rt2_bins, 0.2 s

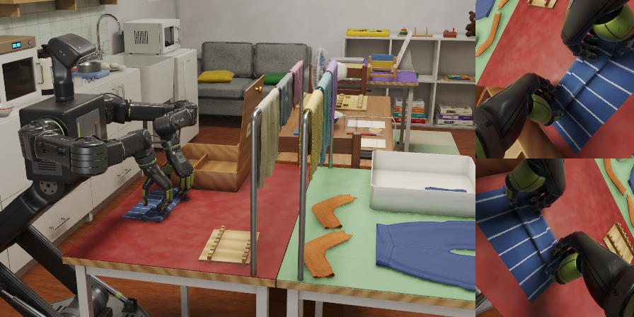R 346 -83 815, -32 -13 -94, 87 35 -34, 30, tips 15 25 124, 21 69 125, 4 70 125, -13 70 122, -28 71 110. L 366 61 813, -31 13 -94, -88 35 33, 29, tips 15 -25 124, 21 -70 126, 4 -69 125, -13 -70 122, -28 -72 109. Base. Camera 1015 -1747 1527, -22 93 -30, 97 22 -1

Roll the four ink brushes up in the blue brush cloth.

0 123 128 127 128 128 128 176 128 128 128 128 128 128 128 128 128 128 128 128 128 128 128 123 128 128 128 128 128 173 128 128 128 128 128 128 128 128 128 128 128 128 128 128 128 128 128 128
